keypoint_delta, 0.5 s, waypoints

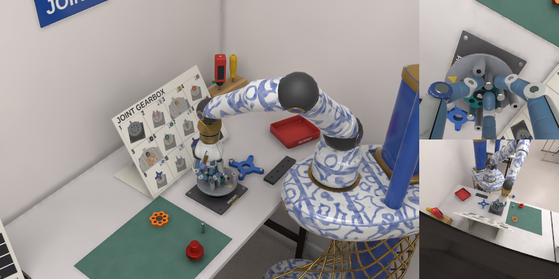R -3 1050 1144, 1 100 1, -74 0 68, 17, tips 0 -16 147, 14 8 147, -14 8 147. Base. Camera 1148, 0 62 78, 100 0 0

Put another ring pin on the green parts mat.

R500504500494501505506501494t500505500i496497500m504498500 B500500500
